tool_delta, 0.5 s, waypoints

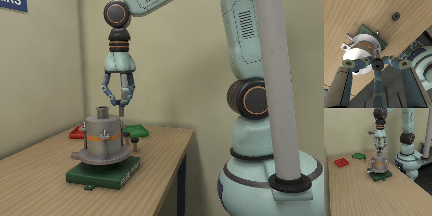R -126 138 763, 1 100 0, 99 -1 -12, 23, tips 0 -20 146, 16 9 146, -17 9 146. Base. Camera 356, 0 20 98, 100 0 0

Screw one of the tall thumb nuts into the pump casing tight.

R502500506500500500485t500511495i486493493m514492493 B500500500
